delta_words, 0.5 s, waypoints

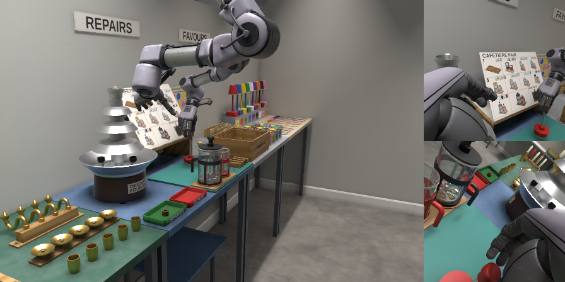R -99 346 1612, -1 100 1, -31 0 -95, 33, tips 15 23 124, 23 71 125, 5 71 125, -11 40 66, -27 38 59. L -165 152 1150, 38 68 63, 69 25 -68, 96, tips 15 10 124, 26 -103 125, 5 -104 125, -16 -104 121, -39 -101 104. Base. Camera 513, 0 23 97, 100 -1 0

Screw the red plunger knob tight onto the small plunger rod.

R up 1 ccw 57 tipright 1 open 1t500499500i500500500r500500500l500500499 L right 0 tipaway 0t500500500i500498500m500500500r500500500l499500500 B500500500
